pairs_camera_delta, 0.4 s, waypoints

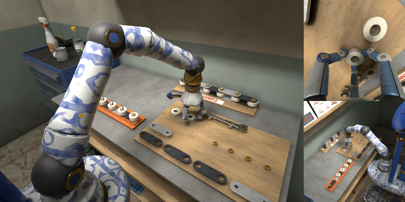R 172 74 768, 8 81 58, 63 -49 61, 34, tips 0 -24 146, 22 14 146, -21 12 146. Base. Camera 542, -7 -81 -58

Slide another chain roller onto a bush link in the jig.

position x=-1 y=-6 z=-4 grip=-15 thumb thumb_x=+0 thumb_y=+27 thumb_z=-15 index index_x=-33 index_y=-20 index_z=-23 middle middle_x=+34 middle_y=-19 middle_z=-24 | base forward=+0 left=+0 turn_left=+0.0
